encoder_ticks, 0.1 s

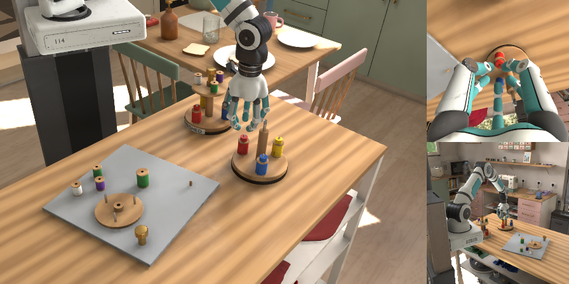R joints -31 47 83 0 49 -3, 590 324 130, 0 0 -100, 83 55 0, 34, tips 0 -25 146, 23 -8 147, 14 20 147, -14 20 147, -24 -8 146. Torso joints 724. Base. Camera 1370 -234 754, -69 41 -59, 48 88 5
1693,2581,2997,2051,2610,2019,34,0,-25,146,23,-8,147,14,20,147,-14,20,147,-24,-8,146,724,0,0,2048

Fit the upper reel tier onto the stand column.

1694,2579,2998,2051,2612,2018,34,0,-25,146,23,-7,146,14,20,147,-14,20,147,-24,-8,146,724,0,0,2048
